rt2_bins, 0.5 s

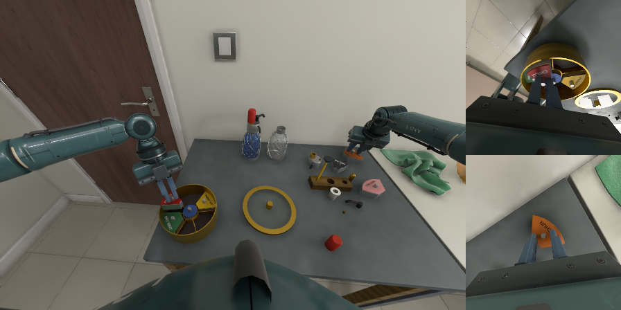R 665 -457 766, 35 -12 -93, -32 -95 0, 26. L 366 204 802, -30 -22 -93, 59 -81 0, 10. Base. Camera 113 6 1205, 74 6 -67, 8 -100 0

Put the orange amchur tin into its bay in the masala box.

0 128 128 125 128 128 128 254 128 128 105 128 128 128 254 128 128 128
